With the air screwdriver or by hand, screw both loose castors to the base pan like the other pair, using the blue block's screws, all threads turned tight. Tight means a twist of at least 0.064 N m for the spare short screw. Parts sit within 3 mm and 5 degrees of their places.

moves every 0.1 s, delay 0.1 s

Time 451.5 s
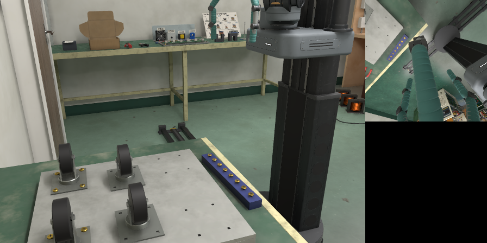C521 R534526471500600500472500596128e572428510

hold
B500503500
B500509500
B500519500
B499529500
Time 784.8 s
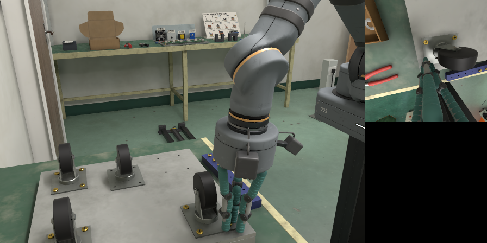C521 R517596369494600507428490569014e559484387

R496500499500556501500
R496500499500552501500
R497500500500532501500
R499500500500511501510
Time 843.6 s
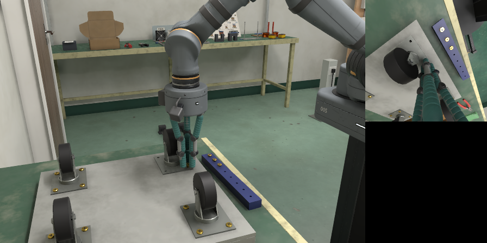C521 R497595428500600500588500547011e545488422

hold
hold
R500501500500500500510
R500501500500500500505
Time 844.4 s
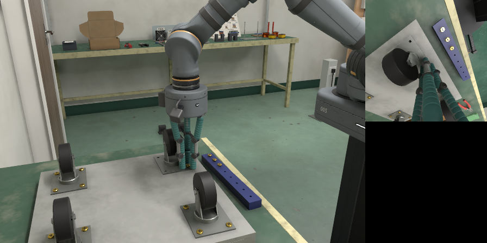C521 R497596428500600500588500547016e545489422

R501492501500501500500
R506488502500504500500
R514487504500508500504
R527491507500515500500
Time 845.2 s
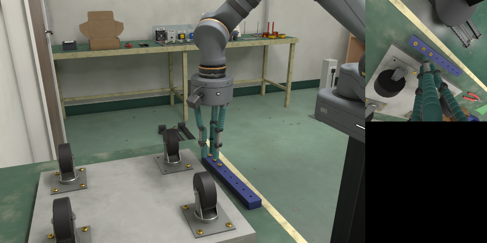C521 R514591433499600500599501515020e558481423

R509507503501506499500
R503506501
R501504500
R500502500
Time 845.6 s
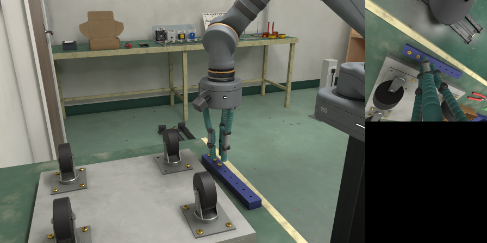C521 R518594434500600500600500506020e561481424

R500501500
hold
hold
hold
R500504500500499500500
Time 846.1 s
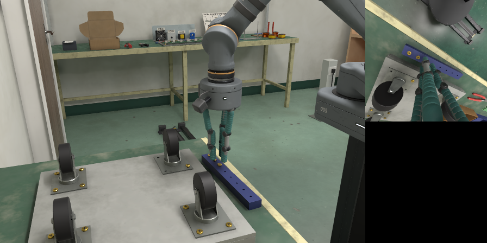C521 R518594434500600500600500506020e561481424

R500509500500498500500
R500510500500498500500
R500509500500498500500
R500507500
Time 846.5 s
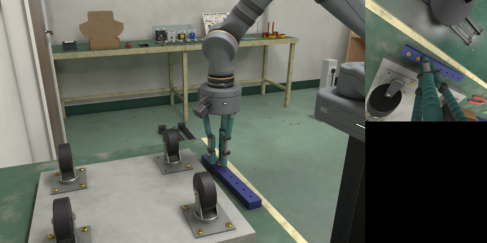C521 R518598434500600500600500509020e560483424

R499504500
hold
hold
R501500500499500500480
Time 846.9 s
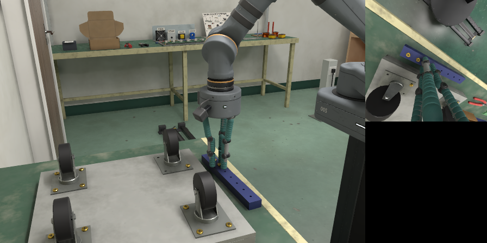C521 R518599434500600500600500509020e559484424

hold
R500500501500500500500
hold
hold
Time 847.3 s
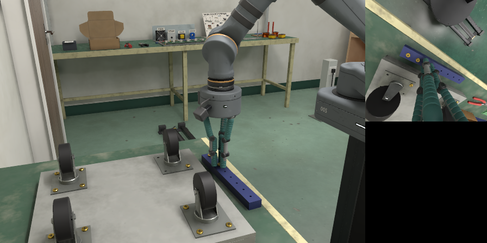C521 R518599434500600500600500510011e559484425

hold
hold
hold
R500498500
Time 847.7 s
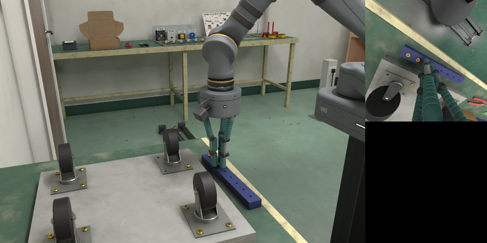C521 R518599434500600500600500510011e559484425

R500494500
R500484500
R500474500
R499465500
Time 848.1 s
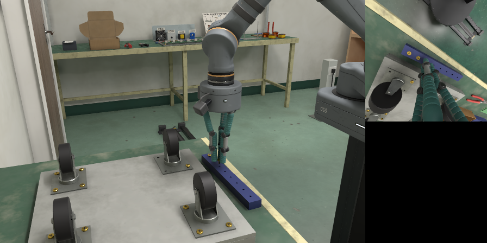C521 R518594434500600500600500509011e560482424

R495460501
R484459503
R472459505500501498500
R459462508500502497500
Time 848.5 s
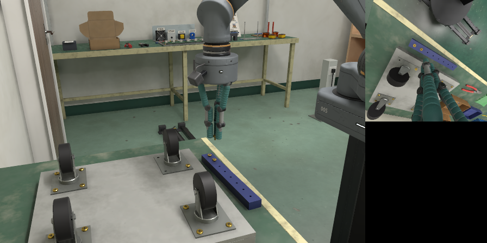C521 R513576435500600500600500509011e565475423

R450468510499502497500
R446480511499502497500
R446493511500502497500
R449508509500501498500
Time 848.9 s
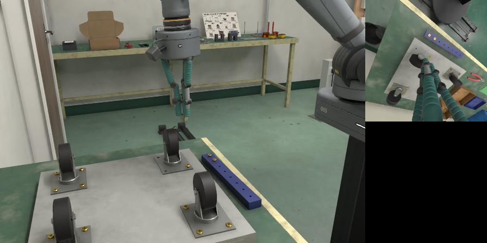C521 R492564439506600500600494506011e548479428

R455520508499501499500
R468530507499501499500
R482537505
R493539501500501501500e491522499
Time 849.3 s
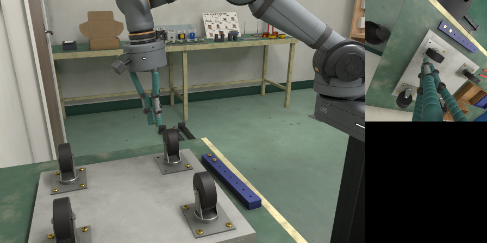C521 R476574443510600500599490505011e528491434

R500536499e498519496
R502530500
R502523500
R501515501
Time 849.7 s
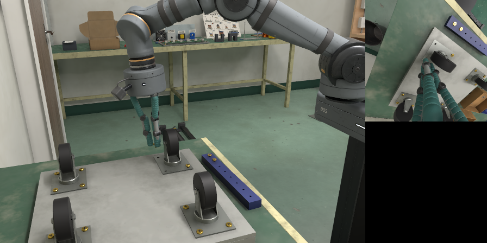C521 R476588443509600500600491504011e525500434

R501508500
R501503500
R500501500
hold
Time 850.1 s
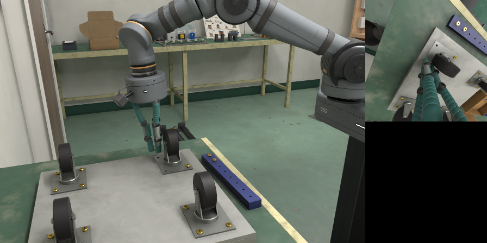C521 R476591443509600500600491504011e525501433

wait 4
R501503499
R502506499
R502506499
R500505499
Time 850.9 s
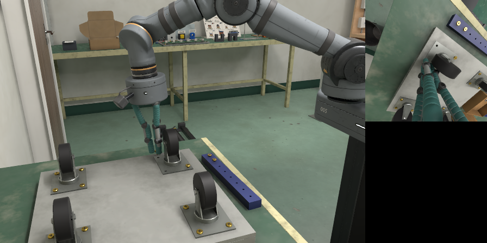C521 R476593443509600500600491504011e525502433

R500504500
R500504500
R501504500
R501505500
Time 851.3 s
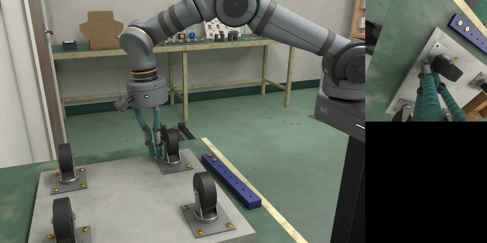C521 R476594443509600500600491504011e525502433

R501506500
hold
R501507500
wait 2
R500503500
R500500500
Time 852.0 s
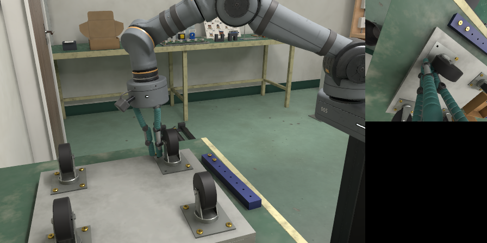C521 R476594443508600500600492504010e526502433

R500499500
hold
hold
hold
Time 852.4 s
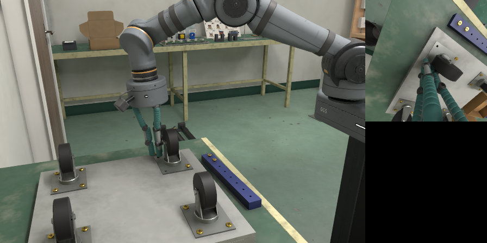C521 R476594443509600500600491504011e525502433

R500502500
R500503500
R501503500
R501505500
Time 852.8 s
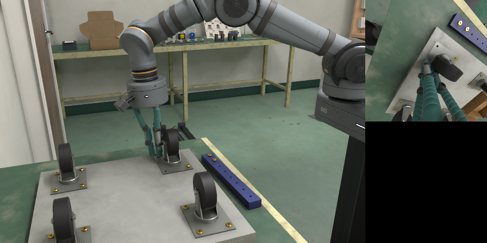C521 R476594443508600500600492504011e525502433

hold
R501506500
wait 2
R500503500
R500500500
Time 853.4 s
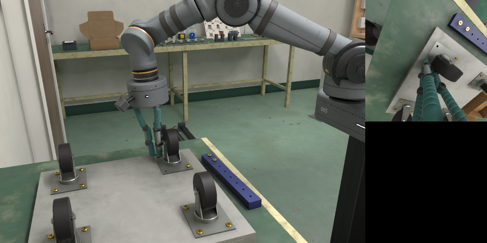C521 R476594443508600500600492504010e526502433

R500499500
hold
hold
R500500499
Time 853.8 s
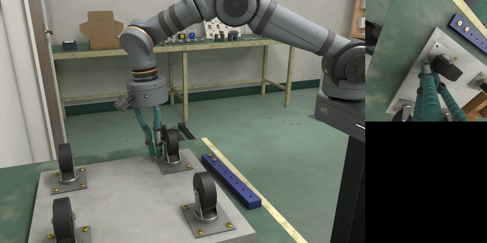C521 R476594443509600500600491504011e525502433

R500502499
R500503500
R500503500
R501505500
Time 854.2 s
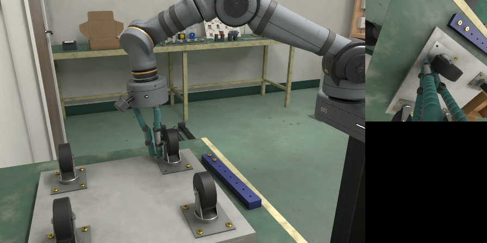C521 R476594442508600500600492504011e525502433

hold
R501506500
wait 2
R500503500
R500500500
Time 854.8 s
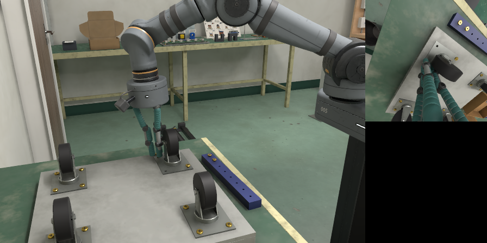C521 R476594442508600500600492504010e526502433

R500499500
R500498501
R501499501
R500501500
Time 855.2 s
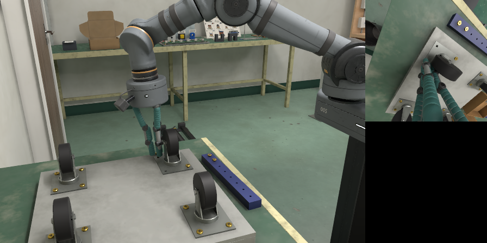C521 R476594443509600500600491504011e525502433

R500502500
R500503500
R500503500
R500503500
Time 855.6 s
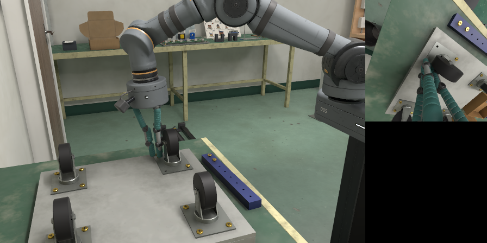C521 R477595442509600500600491504011e525502433

R500503500
hold
R500501500
hold
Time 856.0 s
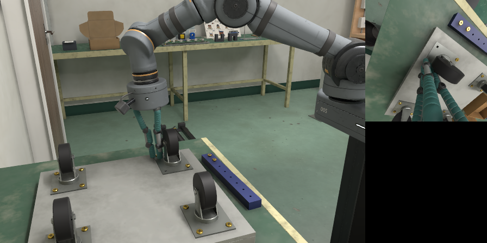C521 R477596442509600500600491504011e525503433

hold
R500500500500500500510
R500500500500500500505
hold
hold
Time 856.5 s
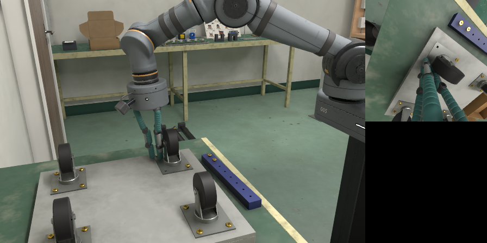C521 R477596442509600500600491504016e525503433

R500499500
R500496500
R499488500
R498476501
